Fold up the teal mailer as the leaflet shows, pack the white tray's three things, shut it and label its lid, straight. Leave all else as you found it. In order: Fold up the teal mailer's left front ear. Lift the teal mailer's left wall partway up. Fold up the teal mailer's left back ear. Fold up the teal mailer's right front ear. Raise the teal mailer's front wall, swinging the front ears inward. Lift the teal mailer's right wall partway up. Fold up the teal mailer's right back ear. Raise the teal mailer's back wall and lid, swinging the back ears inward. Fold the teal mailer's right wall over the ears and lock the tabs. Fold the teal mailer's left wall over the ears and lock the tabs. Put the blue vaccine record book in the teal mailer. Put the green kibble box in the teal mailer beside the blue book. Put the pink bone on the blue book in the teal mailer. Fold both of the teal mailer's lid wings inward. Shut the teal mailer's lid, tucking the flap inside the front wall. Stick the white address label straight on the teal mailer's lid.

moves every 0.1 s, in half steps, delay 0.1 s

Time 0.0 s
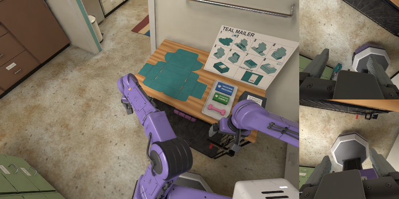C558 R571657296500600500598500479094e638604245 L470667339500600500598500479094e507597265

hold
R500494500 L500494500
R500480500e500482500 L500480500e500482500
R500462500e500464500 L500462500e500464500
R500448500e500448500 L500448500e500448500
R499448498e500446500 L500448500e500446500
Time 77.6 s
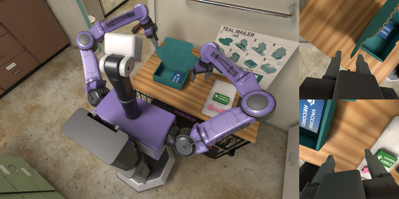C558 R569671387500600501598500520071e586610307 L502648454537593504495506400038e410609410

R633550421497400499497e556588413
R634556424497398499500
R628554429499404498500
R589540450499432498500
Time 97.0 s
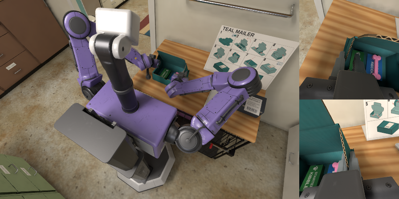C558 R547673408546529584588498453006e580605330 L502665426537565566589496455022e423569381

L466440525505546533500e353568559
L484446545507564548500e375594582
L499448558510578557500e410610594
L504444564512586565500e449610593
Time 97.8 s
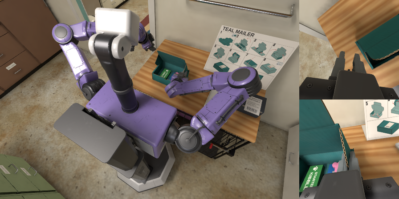C558 R547673407546529584588498453006e581605330 L497643439536583542520538409022e395594404

L581470470512594567512e626466513
L586484448507562543500e613470499
L585490441503530521508e594474488
L582492440e578476482
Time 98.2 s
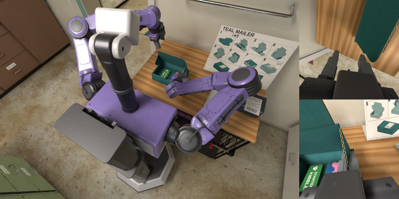C558 R547673407545529584588498453006e580605330 L510637436521592532453538420048e416589407

L574494442e566480481
L543506451
L509518458
L484530468496500500500
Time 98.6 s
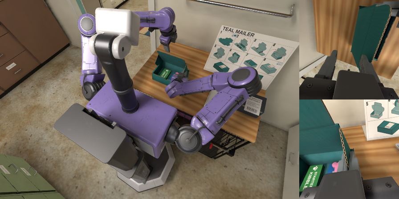C558 R547673407545528584588498453006e580605330 L523636425520593532449537422056e428585403

L479538470493500503500
L482548476489500505500
L487556482486500509500
L491562491485500510500
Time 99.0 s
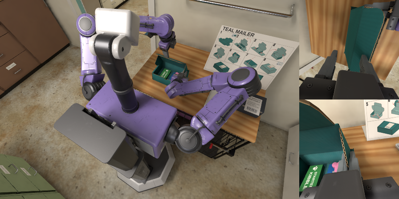C558 R547673407546528585588498453006e580605330 L521641419519594529449534421056e426585403

L497562499486500511500e519524522
L501558506487500511500
L504550513487500511500
L509544518486500509500
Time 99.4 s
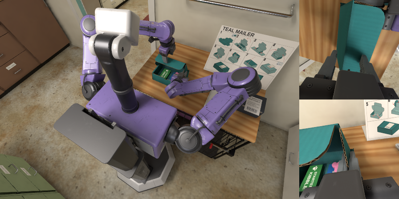C558 R547673407546528584588498453006e580605330 L520651418513597520447524418056e429589406

L510540520486500509500
L510538522490500507500
L509534518494500505479
L506526513
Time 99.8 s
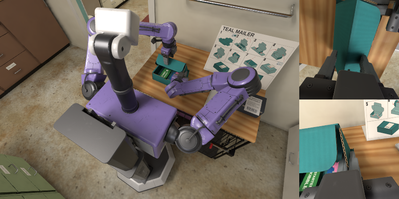C558 R547673408546528584588498453006e580605330 L521658420508599512446514417056e434592409

hold
hold
hold
hold
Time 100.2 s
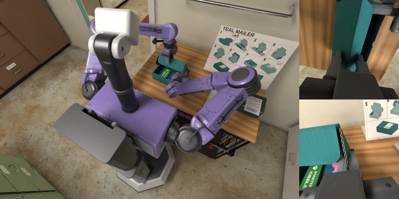C558 R548673408547528584588497452006e580605331 L522660422507599511446513417036e435594409

R495502494498498501516
R490502483496500502500
R473502453490504507500
R468498429482512513500
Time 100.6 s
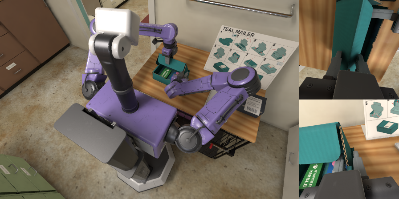C558 R547673406546529584588497452022e580605331 L522660422507599511446513417036e435594409

R498496421464518526500e529484446 L496512497508500494500
R539492433445520538500e564488389 L493520490517500490500
R569478458433506545500e589508339 L489528486526500485500
R572466479430486547500e579528338 L488532484530500483500
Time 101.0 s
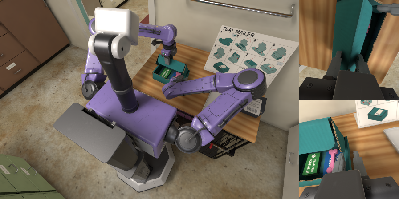C558 R546673394548550572583499445022e584603322 L522661421510598515446518417036e434593409

R556462495447476541500 L488534484534500479500
R530474503470482525500 L487540482537500476500e476482487
L485542483539500475500e489480486
R501498502 L486544485539500475500e504482485
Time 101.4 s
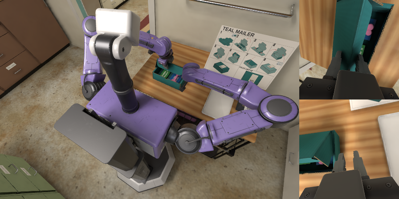C558 R556667391526581552588503452022e595607299 L520666418522591535451541423036e428590407

L487540486523500487500
L487536486496500502500
L485528487471500518500
L483526484456500528500
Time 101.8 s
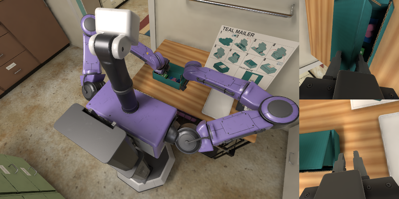C558 R556667391525582552588503453022e595607299 L517673415531582548455557431037e429587405

L484524481450500531500e507536528
L489522481449500531517e514540529
L493520486452500530500e522542527
L497518493458500527500
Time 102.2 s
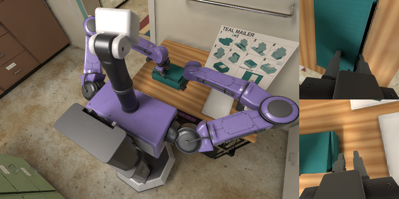C558 R556667391525582552588503453022e595607299 L515677412515596524448528419054e429593409

L497518495466500521500
L499516498473500517500
L499516498481500511500
L500514500
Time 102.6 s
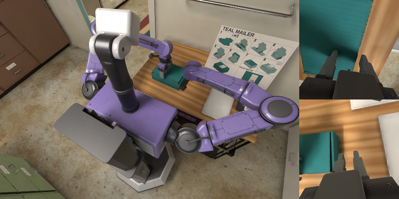C558 R556667391525582552588503453022e595607299 L514680411501600502446502416054e434598412

L500512500
hold
hold
hold
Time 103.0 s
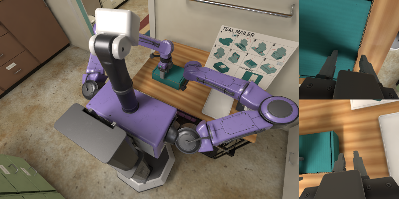C558 R556667391525582552588503453022e595607299 L514681411499600498446497416054e435600413

R547498491505474478500 L500482500
R592496480511448455500 L495460504499498498500
R629496469516430437500 L482434527498482487500
R635494466516428432503 L463426553497464475482e401488501
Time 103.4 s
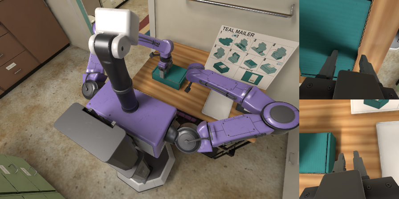C558 R563667390527577557593493465022e598612291 L514679411499600497446497416054e434598412

R627494470516430432500 L449444587497454466500e377508508
R620494473514432436500 L445472607496452464481e382526508
R612496475514436442500 L450492608498456468500e401536506
R606496476512442447500 L457496600498458472500e417536502
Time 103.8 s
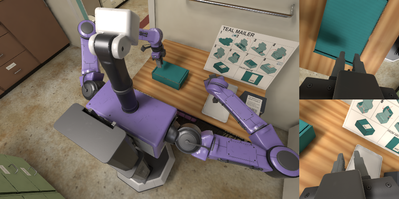C558 R585666384525560576590457504025e597633262 L506669424517598498468503405018e416599413

R596496478511446450500 L460498592499462474482
R590494479511450453500 L461500590499464474500
R588496480511452455500 L462500587499466476500
R588496480511452455500 L463498584498466477500
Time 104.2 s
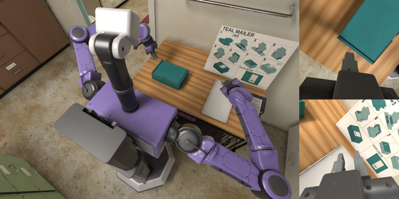C558 R603665380513549586567432528025e589643249 L499668441534594502493505400000e402605414

R591496481511452455500e499520503 L463496584498466477500
R592494480512448452500 L459498591499464474500
R591494481512446452500 L460500592499462474500
R566492484511460463500 L470500568499472480500
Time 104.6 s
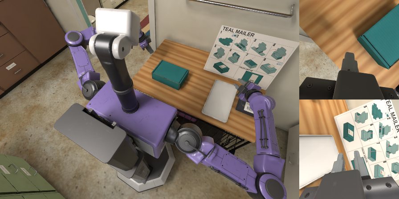C558 R620665376499541591536415539025e588647248 L493668457546588509515503401000e393610413

L485500534
L495498509
R500500500499500498500
hold
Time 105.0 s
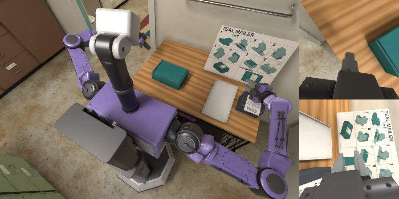C558 R628664374489538592515409539025e591646251 L489668466553584515527500404000e390613412

hold
B499500499
B492500490
B479501473
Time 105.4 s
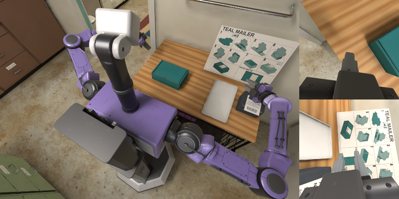C558 R628664374489538592515409540025e591646251 L489668466552584515527500404000e390613412

L500498496 B465501454
R499496489 L501494493 B457502444
L502496495 B458502448
B469501460
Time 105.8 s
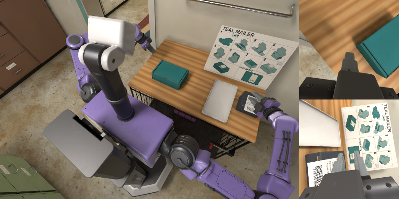C558 R628664347499538592519409538025e578646229 L499668453554584509517500401000e395613410

L500504504 B485500482
R500502509
R501504511 L499504507
hold
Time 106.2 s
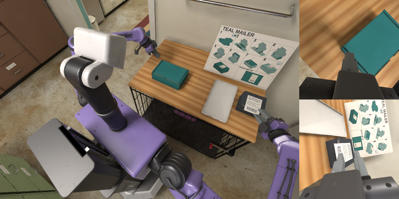C558 R626664327506538592521409536025e567646214 L506668443554584506509501400000e399613408

L496496497
hold
hold
hold
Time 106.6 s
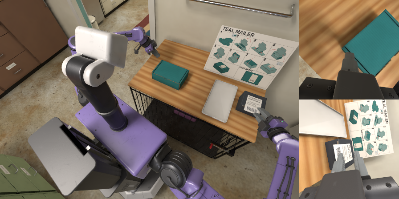C558 R626664329506538592521409536025e568646215 L505668443554584506510500400000e398613408

hold
R495534494
R490568489500498500500
R492590493
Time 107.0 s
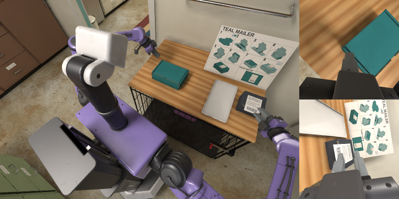C558 R626665329506538592521409536025e568646214 L505668443554584506510500400000e398613408

R500578504
R510552526
R521528543
R526508545
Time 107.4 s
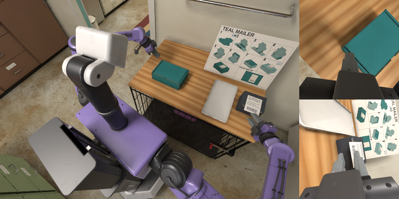C558 R625679329505538592521409536025e568647215 L505668443554584506510500400000e398613408

R526502536
R517500521
R507500510500500500475
hold
